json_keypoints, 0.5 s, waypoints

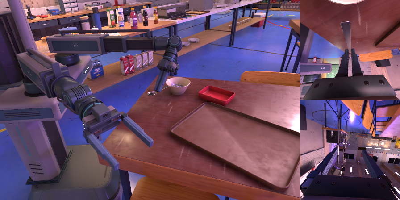R 476 -660 972, 64 -74 -18, 76 66 0, 80. L 554 -116 842, -42 -55 -72, 80 -60 0, 8. Camera 526 -982 1276, -1 87 -49, 100 -2 -6
{"right": {"points": [398.4, -571.2, 992.9, 438.0, -693.2, 971.7, 513.6, -627.7, 971.6]}, "left": {"points": [604.1, -49.4, 928.6, 565.5, -124.0, 841.9, 543.2, -107.3, 841.9]}}

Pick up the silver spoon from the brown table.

{"right": {"points": [398.4, -571.2, 992.9, 438.0, -693.2, 971.6, 513.5, -627.7, 971.6]}, "left": {"points": [575.1, 22.9, 935.3, 577.4, -67.3, 855.6, 557.4, -65.6, 855.5]}}
